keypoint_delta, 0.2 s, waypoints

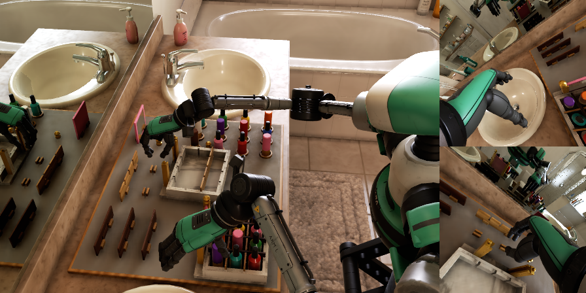R -187 872 1028, -18 98 2, -98 -18 12, 20, tips 15 29 124, 24 64 126, 6 64 125, -10 40 66, -21 39 60. L -52 766 587, -1 100 0, 100 1 5, 96, tips 15 12 123, 21 -106 124, 4 -106 125, -13 -107 122, -28 -104 102. Base. Camera 972, 0 64 77, 100 1 0

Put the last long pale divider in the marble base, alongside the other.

R455506500493499501503500501t500500501i500500500m500500500r500500499l500500499 L500500499501501501501501503 B500501500
